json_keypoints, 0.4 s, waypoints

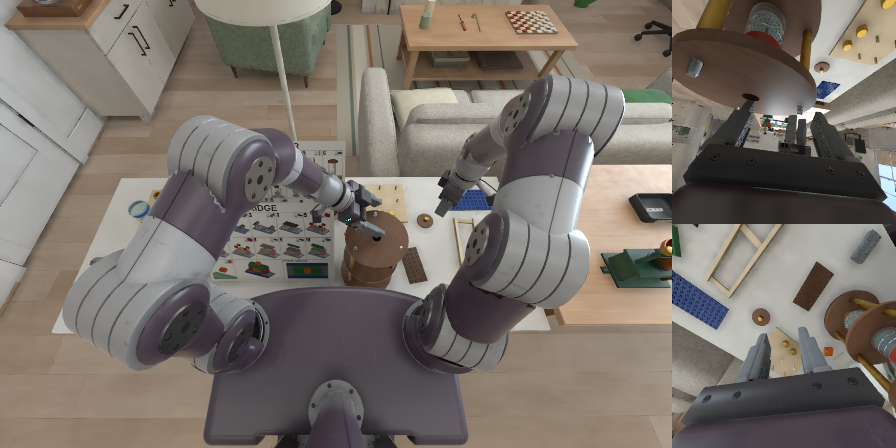R 414 -314 965, -1 0 -100, -78 63 1, 40. L 349 -107 1014, 0 -71 -71, 100 0 0, 80. Base. Head 0 62. Camera 7 -2 1626, 47 0 -88, 0 -100 0
{"right": {"points": [415.2, -314.0, 1084.7, 436.9, -333.3, 964.4, 390.1, -295.2, 965.0]}, "left": {"points": [349.1, -21.9, 1099.0, 398.7, -107.1, 1014.3, 298.9, -106.9, 1014.4]}, "base": [0.0, 0.0, 0.000], "head": [-0.001, 1.083]}

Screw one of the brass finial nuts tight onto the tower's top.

{"right": {"points": [465.8, -248.3, 1001.1, 491.7, -262.8, 880.9, 438.5, -234.2, 881.2]}, "left": {"points": [366.1, 35.0, 1143.2, 405.6, -47.5, 1050.9, 306.6, -34.4, 1050.8]}, "base": [-0.1, -0.1, 0.000]}
